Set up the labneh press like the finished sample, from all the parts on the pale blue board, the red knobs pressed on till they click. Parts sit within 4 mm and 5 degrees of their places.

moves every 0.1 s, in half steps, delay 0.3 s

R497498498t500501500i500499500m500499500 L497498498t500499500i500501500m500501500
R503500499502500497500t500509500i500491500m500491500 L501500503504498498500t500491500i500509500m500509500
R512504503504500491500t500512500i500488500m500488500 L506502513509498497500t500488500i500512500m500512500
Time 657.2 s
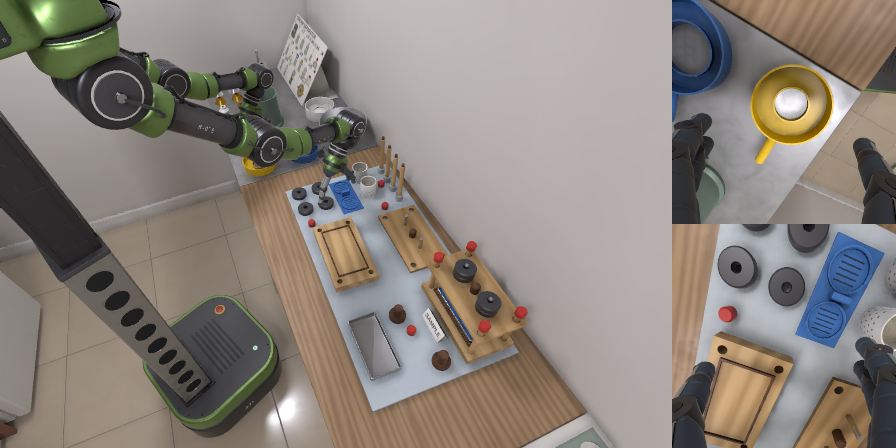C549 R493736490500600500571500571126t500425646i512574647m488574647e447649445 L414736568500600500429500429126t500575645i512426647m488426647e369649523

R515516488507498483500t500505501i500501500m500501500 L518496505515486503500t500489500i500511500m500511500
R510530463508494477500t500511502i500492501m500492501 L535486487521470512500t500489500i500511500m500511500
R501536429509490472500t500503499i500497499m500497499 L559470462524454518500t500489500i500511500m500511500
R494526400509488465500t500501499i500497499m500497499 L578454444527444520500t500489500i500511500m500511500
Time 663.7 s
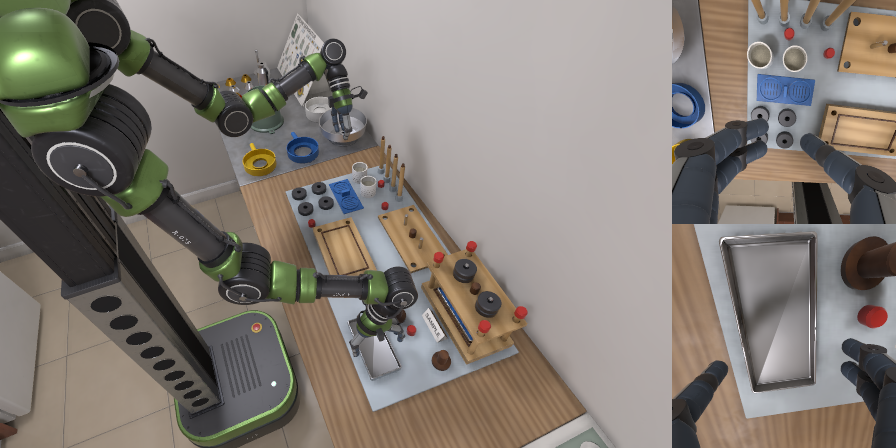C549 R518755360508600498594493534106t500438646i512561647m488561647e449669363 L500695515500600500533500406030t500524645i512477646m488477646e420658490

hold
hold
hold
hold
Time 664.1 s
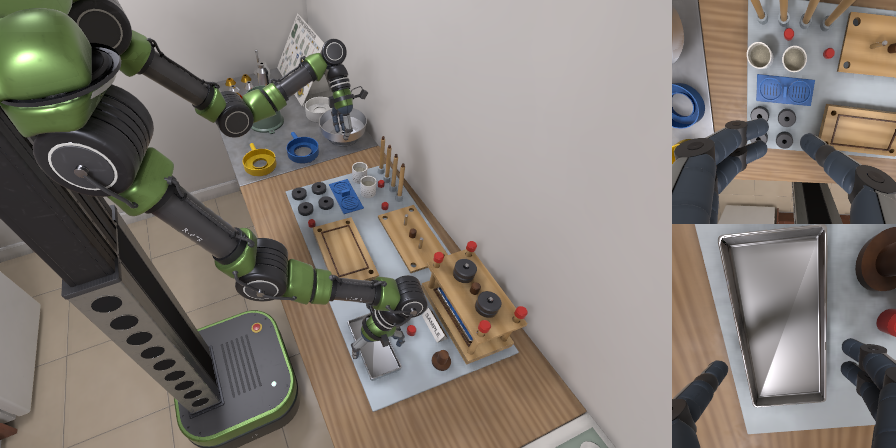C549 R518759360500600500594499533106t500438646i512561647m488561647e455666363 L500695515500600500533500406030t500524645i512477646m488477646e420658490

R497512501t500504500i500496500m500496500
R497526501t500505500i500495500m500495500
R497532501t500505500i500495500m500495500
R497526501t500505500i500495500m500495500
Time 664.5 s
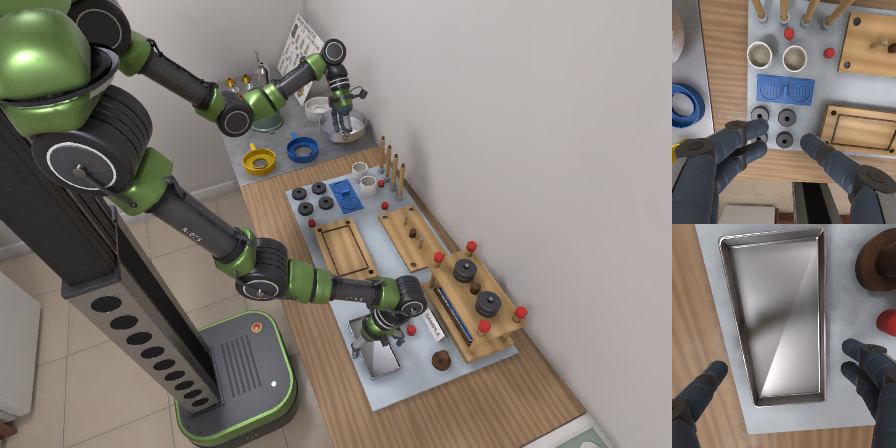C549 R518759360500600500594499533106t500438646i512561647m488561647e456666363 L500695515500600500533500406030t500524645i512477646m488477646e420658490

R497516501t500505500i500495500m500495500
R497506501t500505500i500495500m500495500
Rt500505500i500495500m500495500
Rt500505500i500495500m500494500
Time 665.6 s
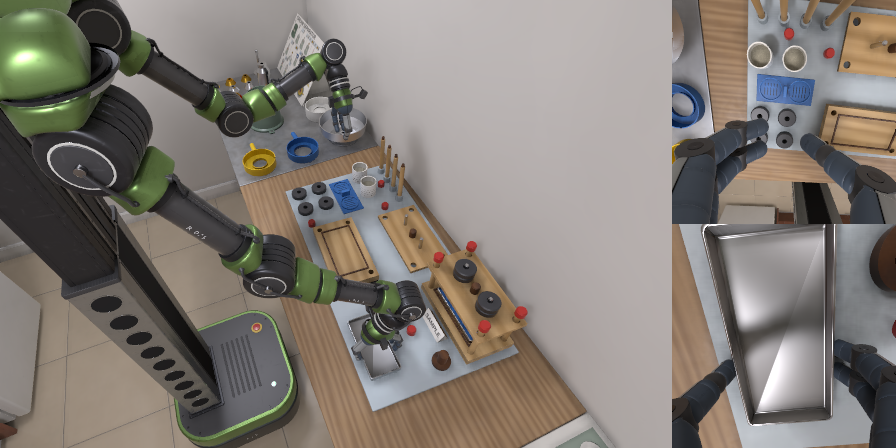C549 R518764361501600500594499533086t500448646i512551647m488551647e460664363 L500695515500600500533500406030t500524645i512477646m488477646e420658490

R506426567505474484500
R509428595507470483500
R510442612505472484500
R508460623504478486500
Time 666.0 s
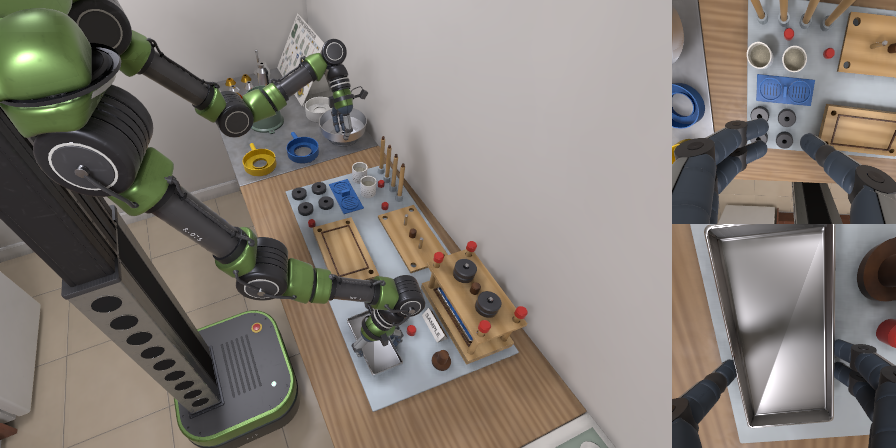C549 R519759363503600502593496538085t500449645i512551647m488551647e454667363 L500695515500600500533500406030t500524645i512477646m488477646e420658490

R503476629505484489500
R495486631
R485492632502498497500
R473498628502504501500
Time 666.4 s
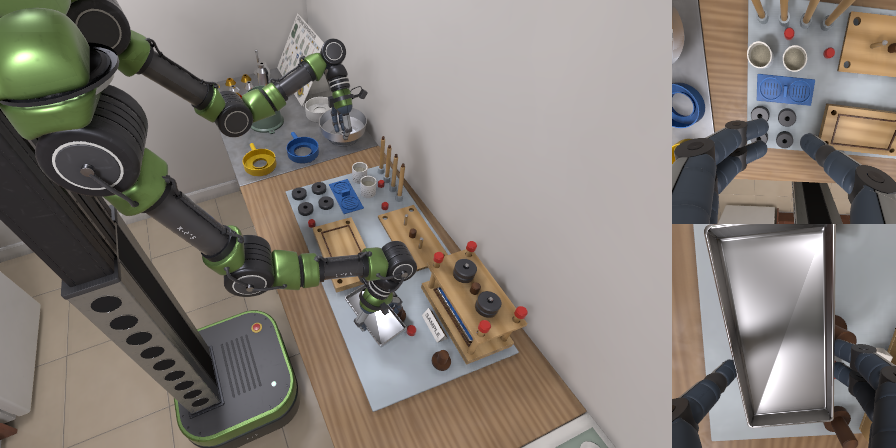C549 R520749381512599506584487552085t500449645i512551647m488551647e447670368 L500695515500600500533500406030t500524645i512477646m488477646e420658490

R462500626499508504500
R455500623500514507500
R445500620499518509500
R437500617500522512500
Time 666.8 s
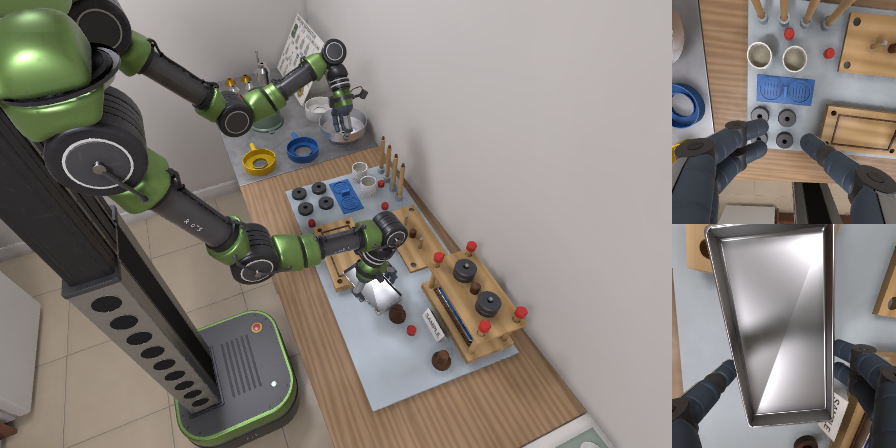C549 R519748403514599507583484554085t500449645i512551647m488551647e448668376 L500695515500600500533500406030t500524645i512477646m488477646e420658490

R432502611498524513500
R432508599497526515500
R441512583496524514500
R457518558498520511500
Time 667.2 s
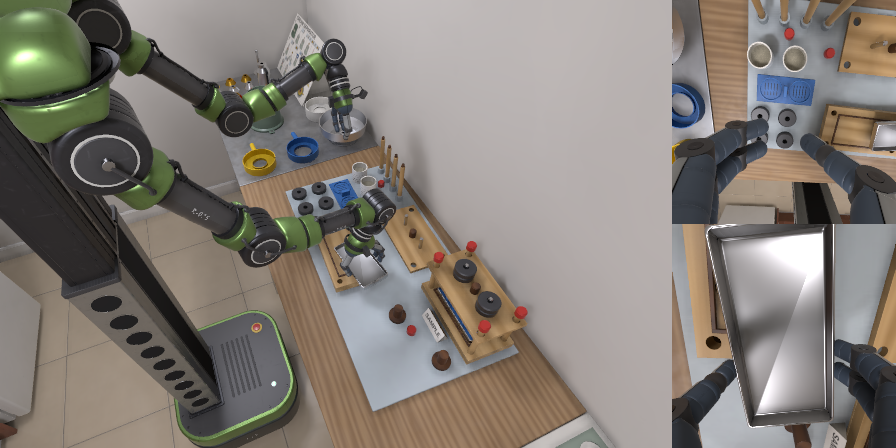C549 R511749424511599505588489546085t500449645i512551647m488551647e450665385 L500695516500600500533500406030t500524645i512477646m488477646e420658490

R474520533499514509500
R487516513
hold
hold
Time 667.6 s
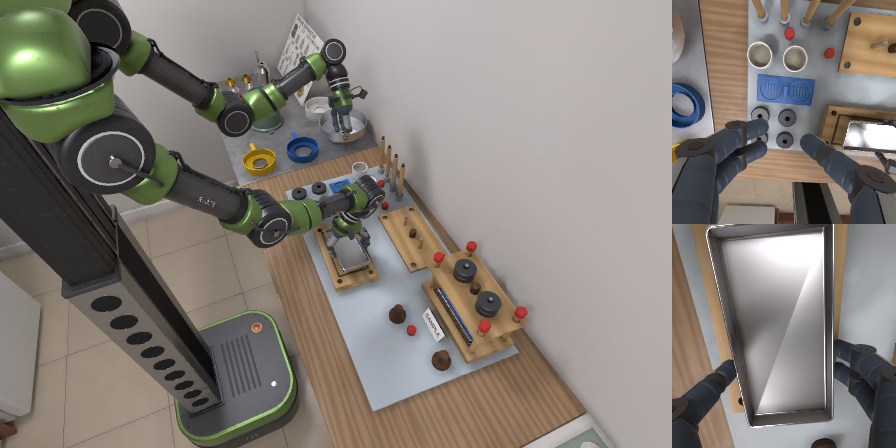C549 R500751439503600501594496534085t500449645i512551647m488551647e453661394 L500695516500600500533500406030t500524645i512477646m488477646e420658490

hold
hold
hold
hold
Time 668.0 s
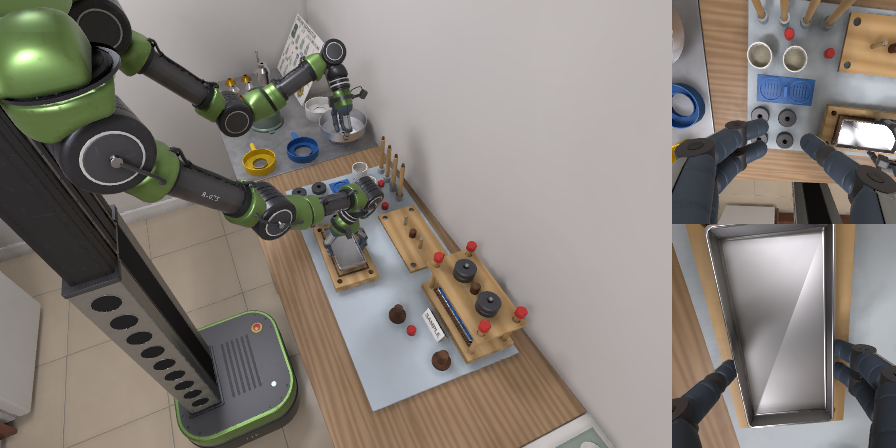C549 R499753441501600501595499530085t500449645i512551647m488551647e455659396 L500695516500600500533500406030t500524645i512477646m488477646e420658490

R498496496
hold
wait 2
R499502494503500502500
R500506493506502502500
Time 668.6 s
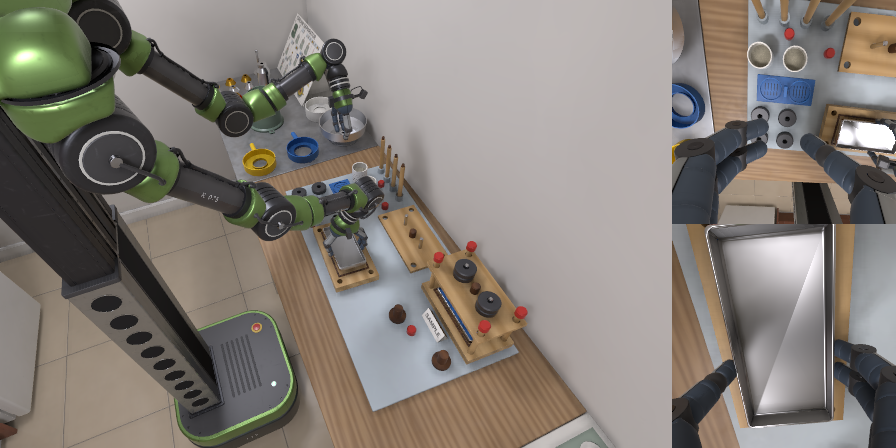C549 R499753441501600501595499531085t500449645i512551647m488551647e455659396 L500695516500600500533500406030t500524645i512477646m488477646e420658490

R500510493
R499512494
R498512496502500501500
R498512499
hold
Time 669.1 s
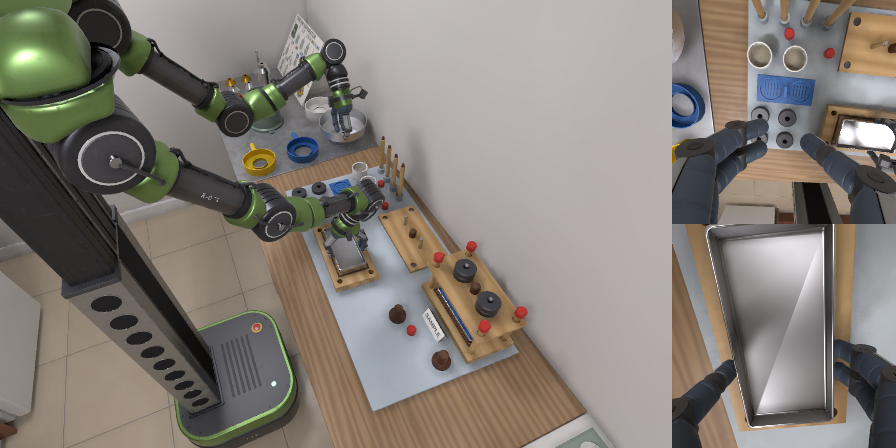C549 R499755440500600503595499530085t500449645i512551647m488551647e456659395 L500695516500600500533500406030t500524645i512477646m488477646e420658490

hold
hold
hold
Rt500513500i500490500m500489500 L501518496
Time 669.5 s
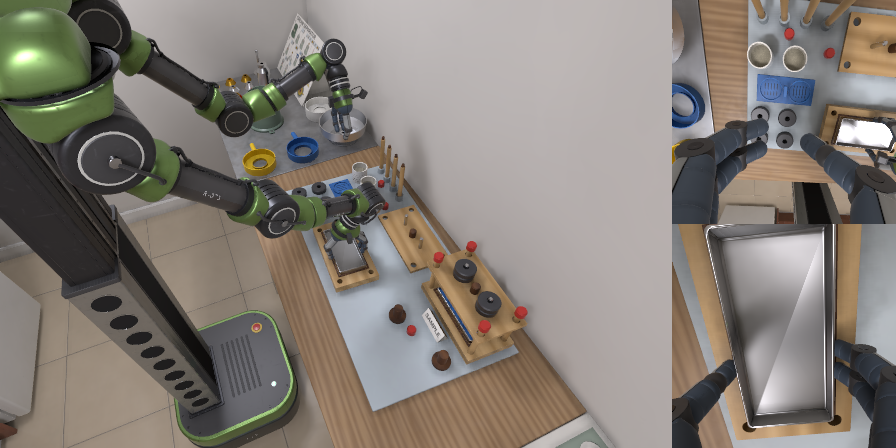C549 R499757440500600504595499530085t500449645i512551647m488551647e458657396 L500695516500600500533500406030t500524645i512477646m488477646e420658490

R498496496t500504500i500496500m500496500 L503538495
Rt500499500i500501500m500501500 L502554494
R498494496t500498500i500502500m500502500 L502554497
R498478499t500497500i500503500m500503500 L501538496
R501462498500496500500i500503500m500503500
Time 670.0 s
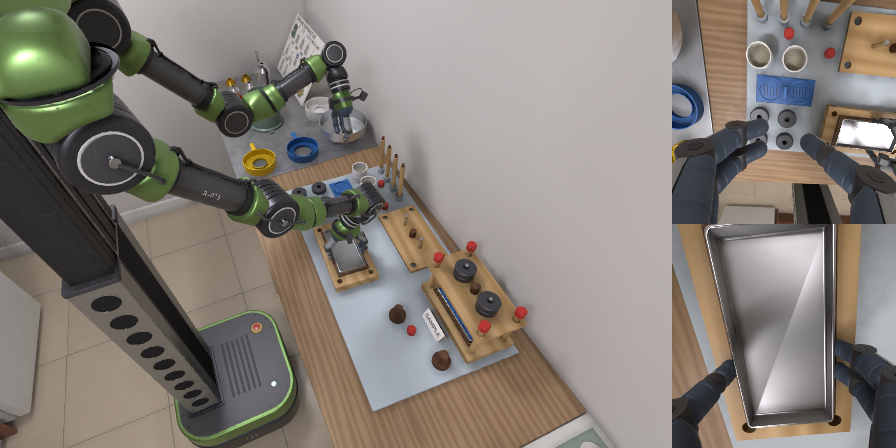C549 R499757440500600504595499530085t500449645i512551647m488551647e457657396 L500696515500600500533500406030t500524645i512477646m488477646e420659490

R518448495499482497500t500498500i500502500m500502500 L498506496
R539442492497468493500t500498500 L497500498
R570438484498456492500
R596436477497450491500
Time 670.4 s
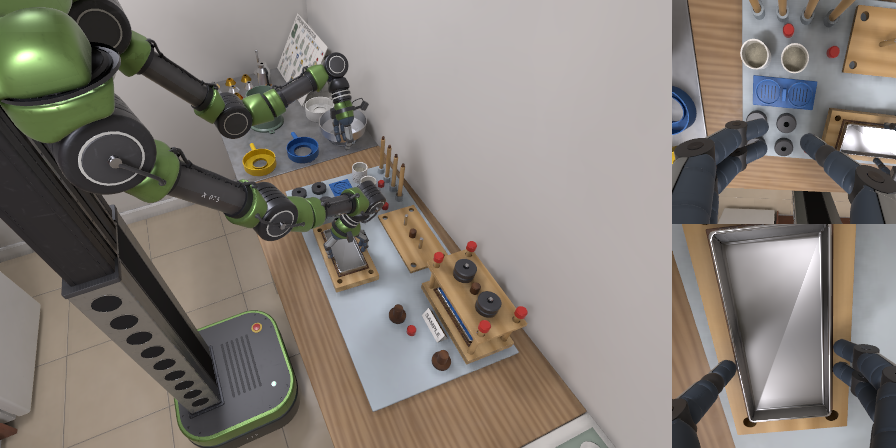C549 R499755440500600504595499530091t500446645i512554647m488554647e456659395 L501705515500600500533500406030t500524645i512477646m488477646e419659489

R611434466496450492500
R615436456496454492500
R611436444494458494500
R607436436496460495500
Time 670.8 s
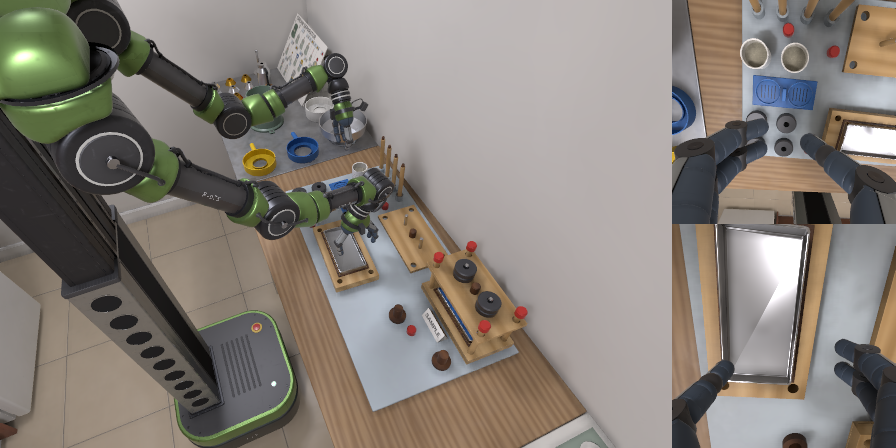C549 R510744438503600503586495551094t500444645i512555647m488555647e459657396 L500705515500600500533500406030t500524645i512477646m488477646e419659489

R601434427496460495500
R595434421496462495500
R589434412495464497500
R582432408495466497500
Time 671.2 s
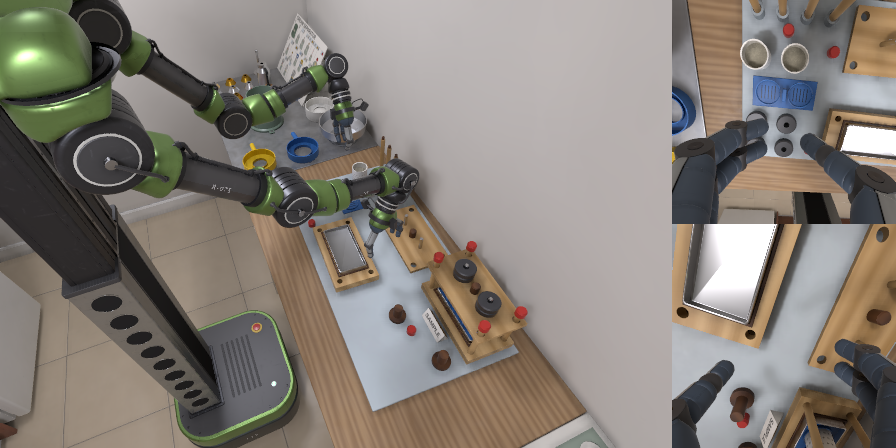C549 R527735432506600502572494569094t500444645i512555647m488555647e469649397 L501705515500600500533500406030t500524645i512477646m488477646e419659489

R572432399495468497500
R562434392495470497500
R550434387497472498500
R543434384496474499500
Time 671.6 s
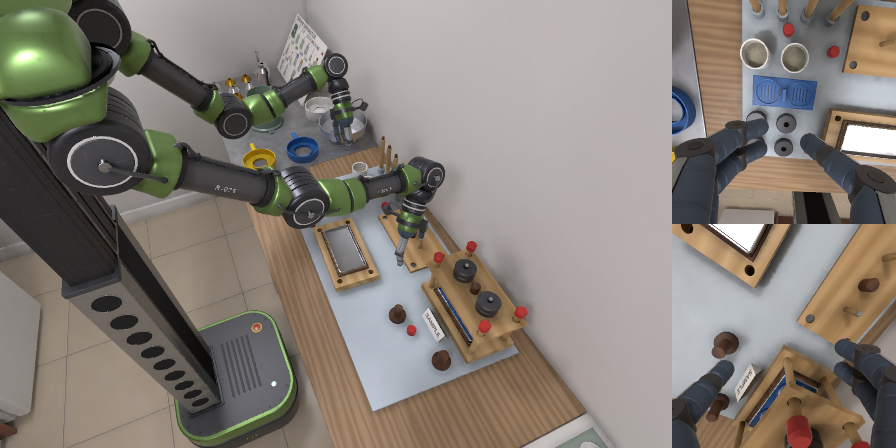C549 R546723416508600502553494585094t500444645i512555647m488555647e475646392 L501705515500600500533500406030t500524645i512477646m488477646e419659489

R532434379496476499500
R522436376496478499500
R512436373497478501500
R500436373496480502500
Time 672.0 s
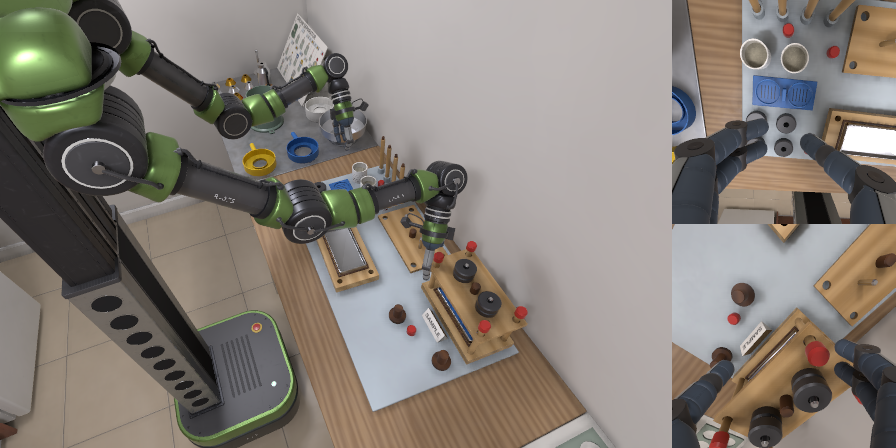C549 R556712398508600502537496593094t500444645i512555647m488555647e476648384 L501705515500600500533500406030t500524645i512477646m488477646e419659489

R488438372498482503500
R478442373498484503500
R468446374498486503500
R460448375498488503500
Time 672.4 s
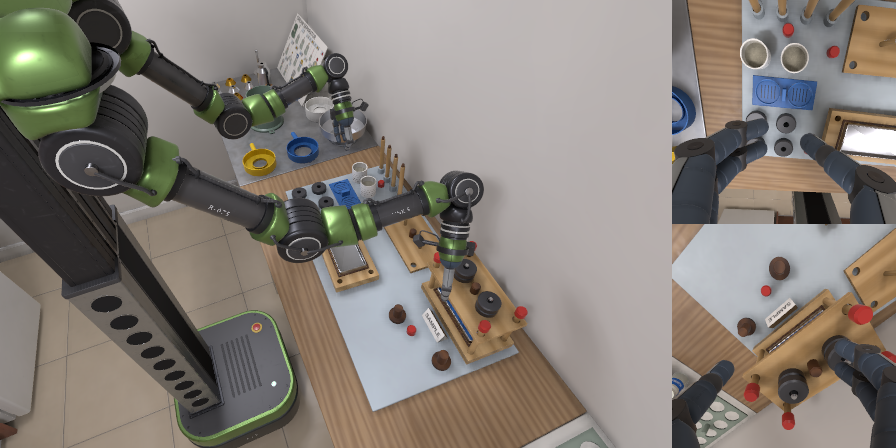C549 R559701377508600501525497597094t500444645i512555647m488555647e475652374 L501705515500600500533500406030t500524645i512477646m488477646e419659489

R450452376498490503500
R442458378498490506500
R431468383498492506500
R427482392498494506500
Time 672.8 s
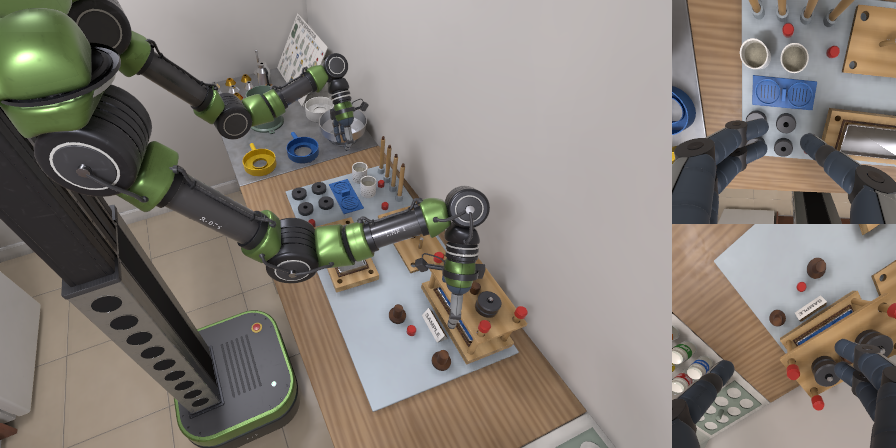C549 R555692355506600501516498599094t500444645i512555647m488555647e471657365 L501705515500600500533500406030t500524645i512477646m488477646e419659489

R437502418498496506500
R454518446499496504500
R474518474
R488512490
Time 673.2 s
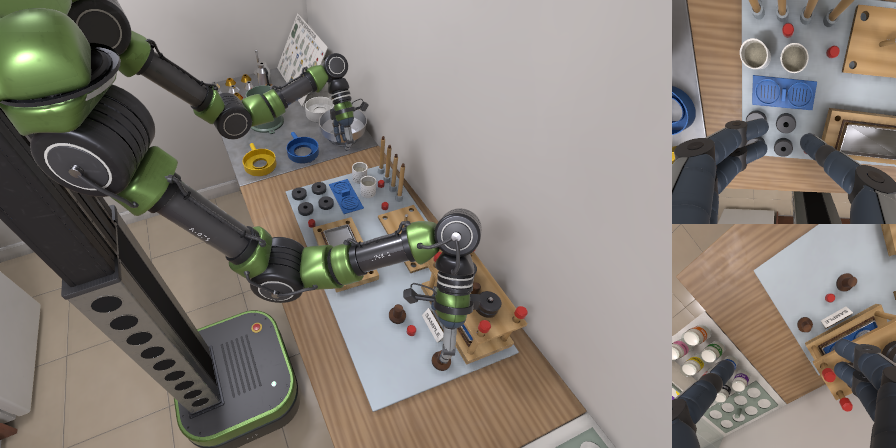C549 R545686335503600501511499599094t500444645i512555647m488555647e464661357 L501705515500600500533500406030t500524645i512477646m488477646e419659489

hold
hold
hold
hold
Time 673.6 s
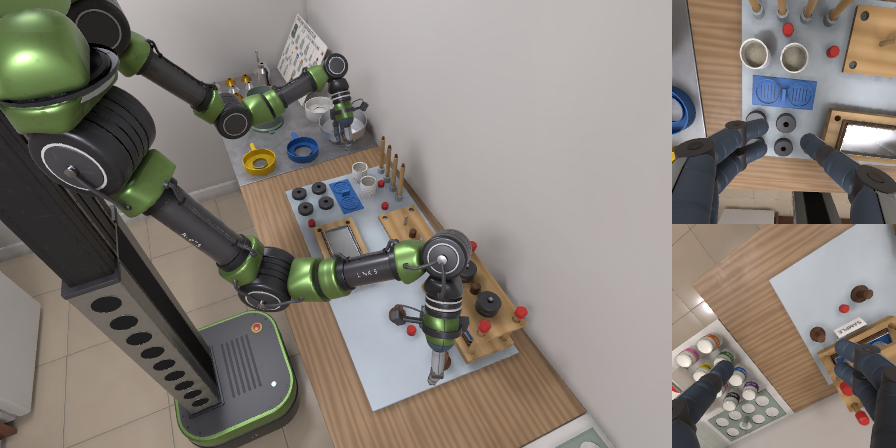C549 R539689328501600501510499600094t500444645i512555647m488555647e460664355 L501705515500600500533500406030t500524645i512477646m488477646e419659489

hold
hold
R496498502 L496498499
hold
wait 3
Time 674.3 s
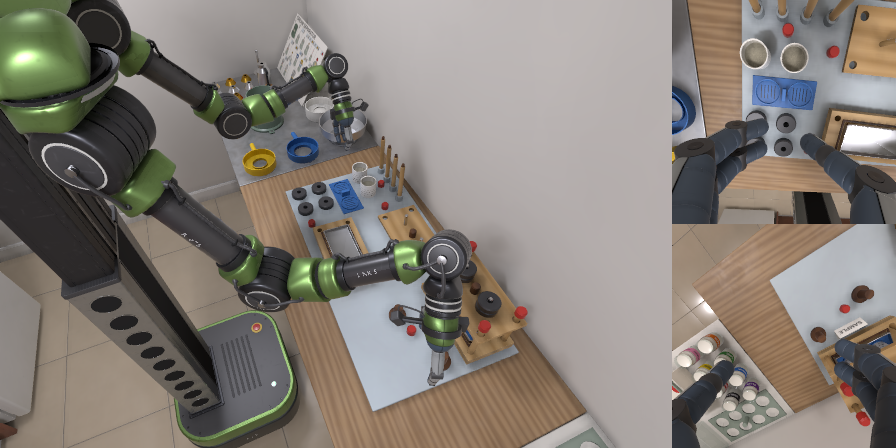C549 R539689328501600501510499600094t500444645i512555647m488555647e460664355 L501705515500600500533500406030t500524645i512477646m488477646e419659489

R497504501 L497504501
R497514501e504514501 L497514501e505512503
R497528501e504528501 L497526501e505526503
R497540501e504542501 L497540501e505540503
R497552501e502548501 L497550501e503546502
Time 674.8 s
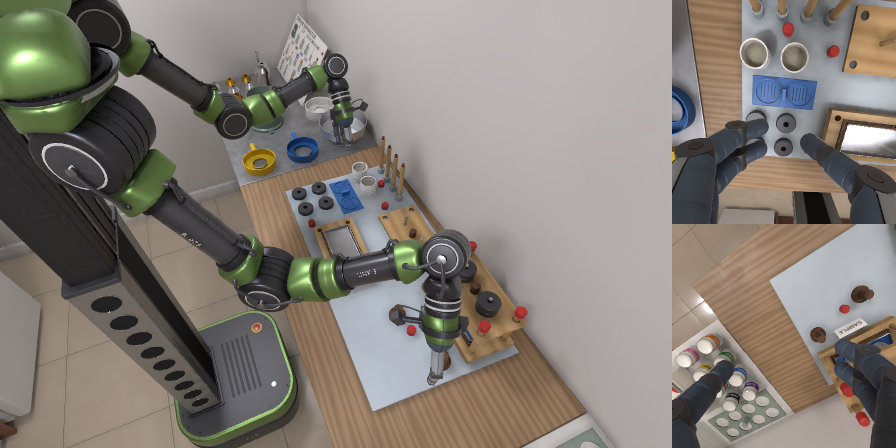C549 R539689328501600501510499600094t500444645i512555647m488555647e460664355 L500705515500600500533500406030t500524645i512477646m488477646e419659489

R497560501e501552503 L497560501e503548502
R497558501e502552501 L497558501e503550502
R497556501e502552501 L497558501e503550502
R497550501e504550501 L496552499e503550502
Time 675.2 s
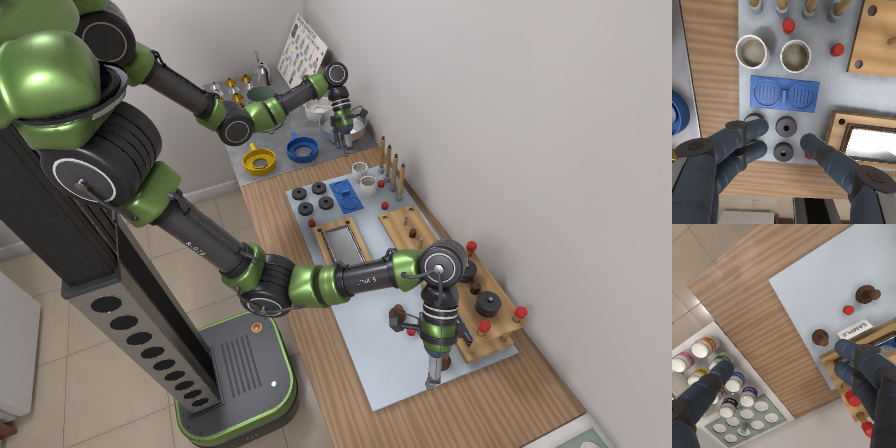C549 R539697328500600501510499600094t500444645i512555647m488555647e460670355 L500713515500600500533500406030t500524645i512477646m488477646e419665489

R497550501e504550501 L496550499e503548502
R497548501e504550501 L497548501e503548502
R497550501e504550501 L497550501e505548503
R497548501e504550501 L497548501e505548503
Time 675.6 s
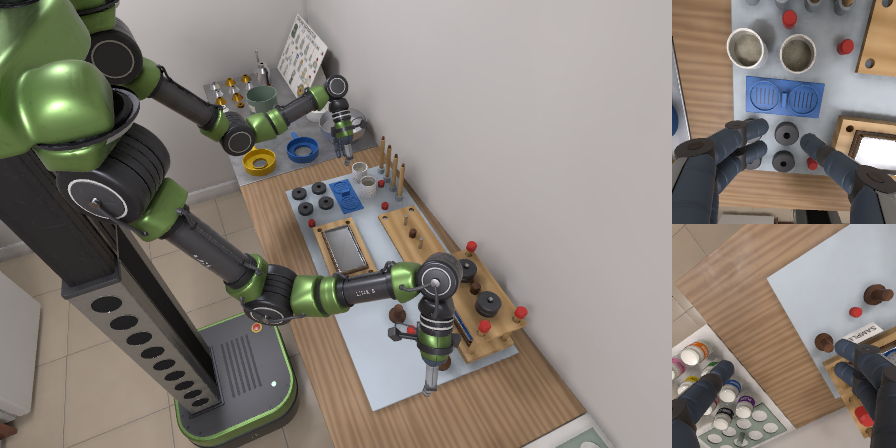C549 R539707328500600501510499600094t500444645i512555647m488555647e459679355 L500723515500600500533500406030t500524645i512477646m488477646e419674489

R497550501e504550501 L497550501e503548502
R497550501e504550501 L498550499e504548501
R497548501e504550501 L498550499e504548501
R497548501e504550501 L498548499e504548501
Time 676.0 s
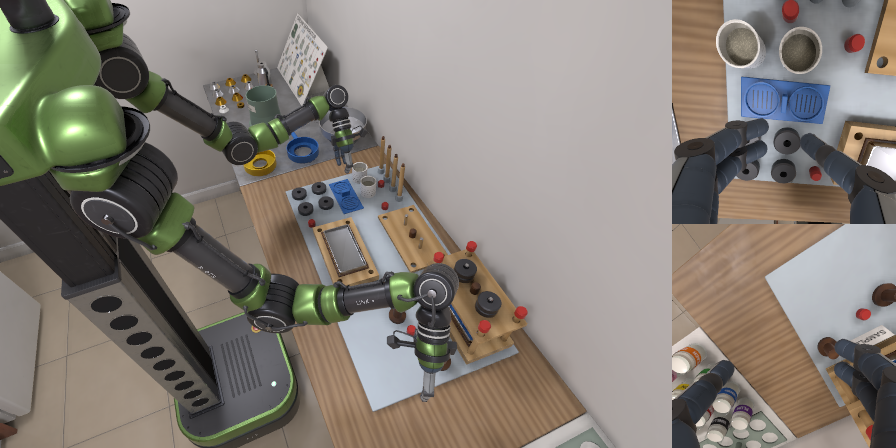C549 R539716328500600501510499600094t500444645i512555647m488555647e459688355 L500731515500600500533500406030t500524645i512477646m488477646e419683489

R497546501e504550501 L497548501e503548502
R497548501e504550501 L497548501e503548502
R497548501e504550501 L497550501e503548502
R498548499e504550501 L497550501e503548502
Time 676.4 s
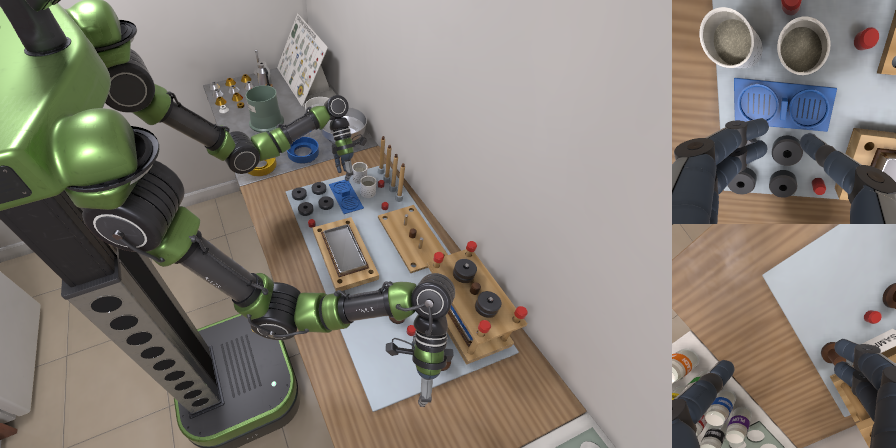C549 R539724328500600501510499600094t500444645i512555647m488555647e459696355 L500740515500600500533500406030t500524645i512477646m488477646e419692489

R498550499e504550501 L497550501e503548502
R498546499e504550501 L497544501e503548502
R497536501e507548500 L497536501e505548503
R497522501e507534500 L498524499e505534503
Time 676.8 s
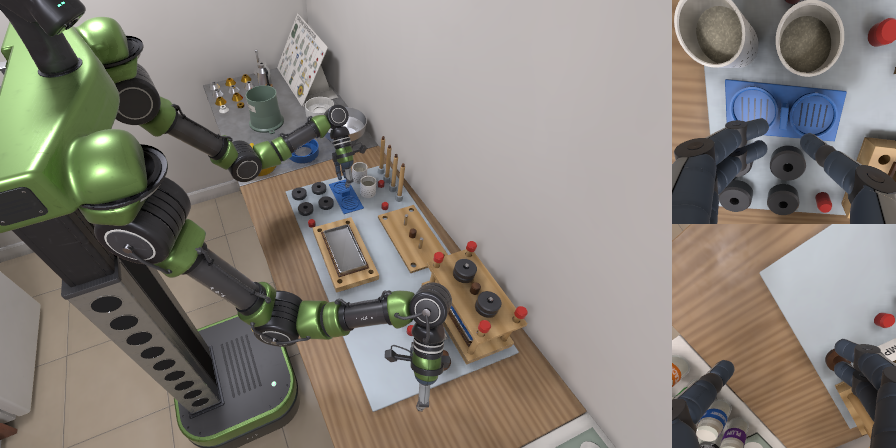C549 R539733328501600501510499600094t500444645i512555647m488555647e459705355 L500749515500600500533500406030t500524645i512477646m488477646e419700489

R497510501
hold
L497500501
hold
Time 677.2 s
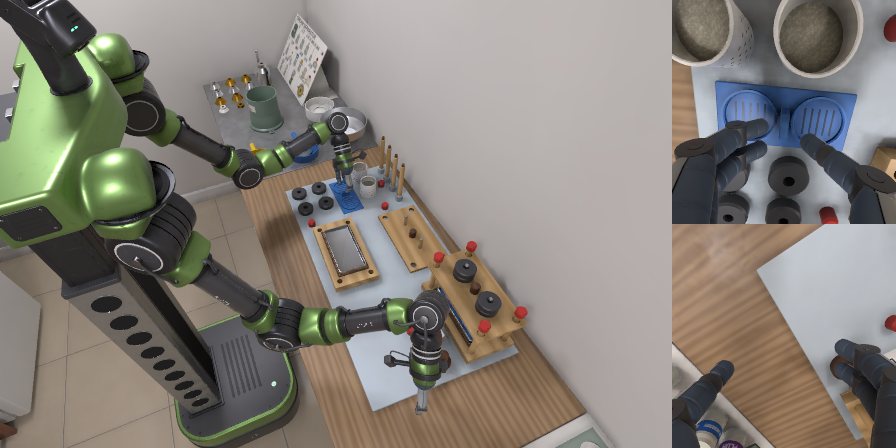C549 R539739328500600501510499600094t500444645i512555647m488555647e460713355 L500755515500600500533500406030t500524645i512477646m488477646e419709489

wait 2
Rt500508500i500494500m500493500 L499522502500502500500t500495500i500505500m500505500
Rt500513500i500488500m500488500 L500542500
Rt500513500i500488500m500488500 L500546500t500495500i500505500m500505500
Rt500513500i500488500m500488500 L500536500t500495500i500505500m500505500
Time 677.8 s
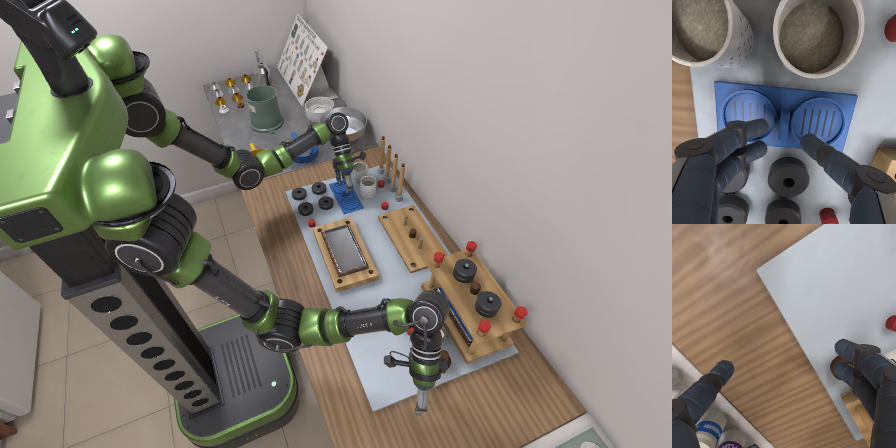C549 R539739328501600501510499600094t500444645i512555647m488555647e460714355 L500755515500600500533500406030t500524645i512477646m488477646e419709489

Rt500512500i500488500m500488500 L499520502t500495500i500505500m500505500
Rt500512500i500488500m500488500 Lt500495500i500505500m500505500
Rt500505500i500489500m500489500 Lt500495500i500505500m500505500
Rt500505500i500495500m500495500 Lt500495500i500505500m500505500
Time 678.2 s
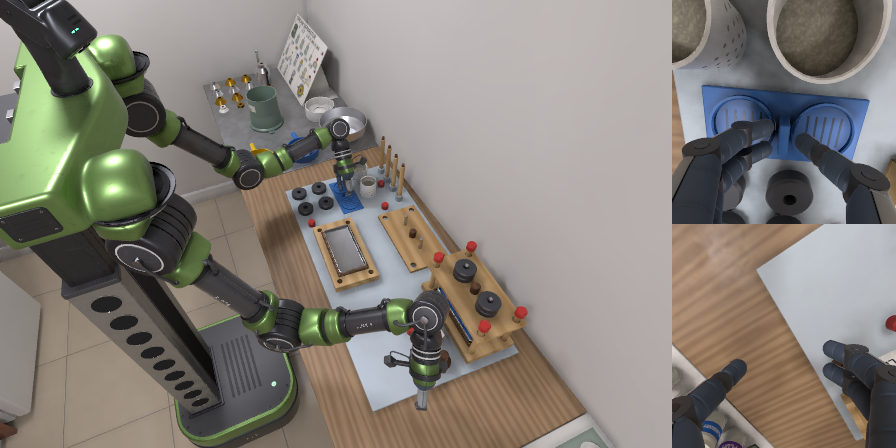C549 R539739328501600501510499600071t500456645i512544647m488544647e460714355 L501761515500600500533500405020t500519645i512482647m488482647e419709489

Rt500501500i500499500m500499500 Lt500495500i500505500m500505500
Rt500506499i500497499m500497499 Lt500499500i500501500m500501500
Rt500502500i500498500m500498500 Lt500494497i500504498m500504498
Rt500504499i500496499m500496499 L497496498t500489494i500508496m500508496
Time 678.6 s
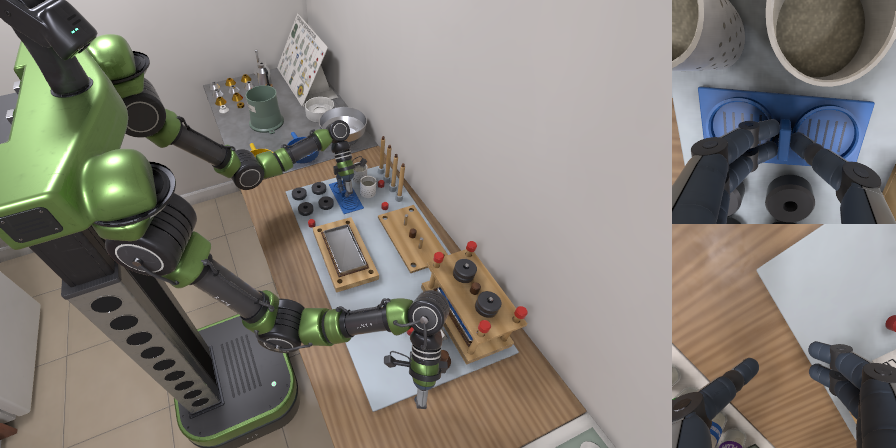C549 R539739328501600501510499600045t500469645i512530647m488530647e460714355 L501763515500600501533500405007t500513646i512488647m488488647e419709489

Rt500499500i500500501m500501500 L497480491t500487493i500510495m500510495
Ri500499500m500500501 L497458479t500488494
Rt500499501m500501501 L496440447t500488495i500510496m500510496
L494428415502502501500
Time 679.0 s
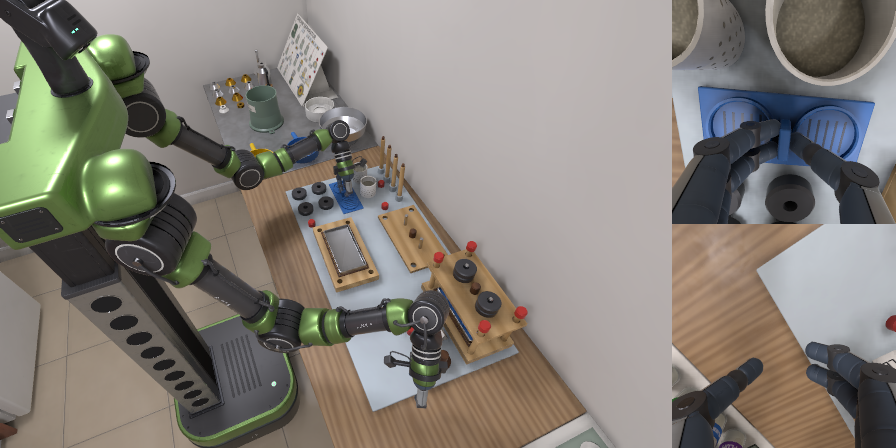C549 R539739328500600501510499600038t500472645i512528646m488528646e460714355 L501762515500600500533500405005t500511645i512489646m488489646e419709489

L493430387
L493438373502502501500
L490450366
L490458362
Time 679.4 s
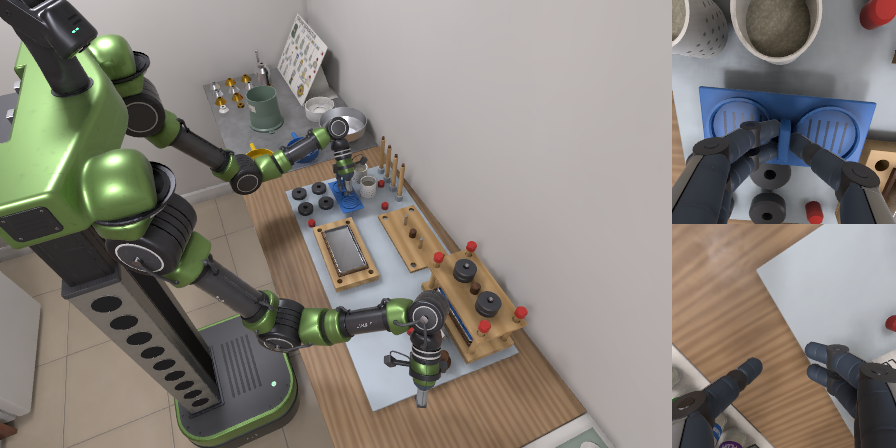C549 R539739328501600500510499600040t500471645i512528646m488529647e460714355 L500754508500600501532501405005t500511645i512489646m488489646e418711486

L491466360500502500500
L491474360
L490484359502502501500
L490496359
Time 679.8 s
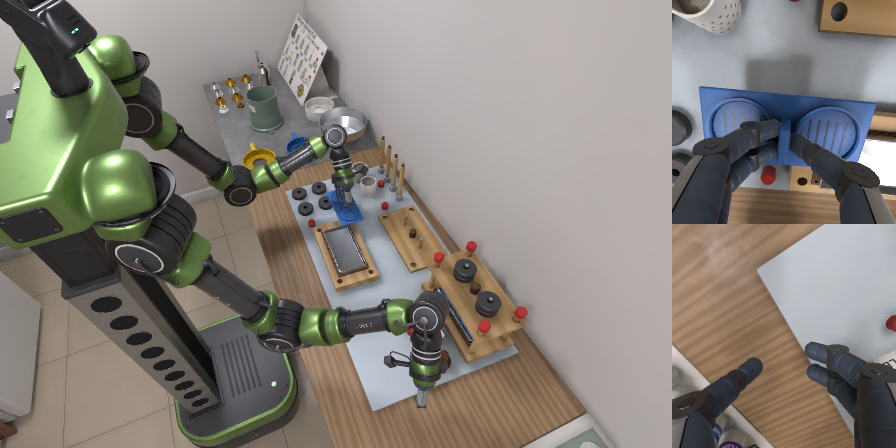C549 R539739328500600501510499600040t500471646i512528646m488529647e460714355 L499744482500600502532502405005t500511645i512489646m488489646e415715477

L490512369
L491528386500502500500
L492536421
L495536456
